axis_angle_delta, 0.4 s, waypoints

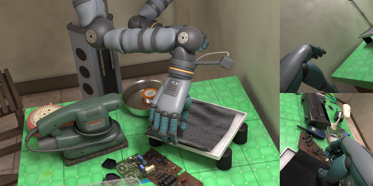R 471 -315 102, 0 0 -100, 10 -99 0, 36, tips 15 21 124, 21 73 125, 4 72 125, -12 73 122, -27 75 109. L 287 30 70, 75 0 -66, -66 0 -75, 96, tips 15 12 123, 21 -106 124, 4 -106 125, -13 -107 122, -28 -104 102. Camera 965 -996 841, -53 61 -59, 79 60 -10

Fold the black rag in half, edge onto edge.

right position: -0.1 0.2 -2.8; rotation: -0.86 -0.46 0.24 0.1; thumb: 0.0 0.0 0.0; index: 0.0 0.0 0.1; middle: 0.0 -0.1 0.0; ring: 0.0 0.0 0.0; little: 0.0 -0.1 0.0
left position: 0.0 0.0 0.0
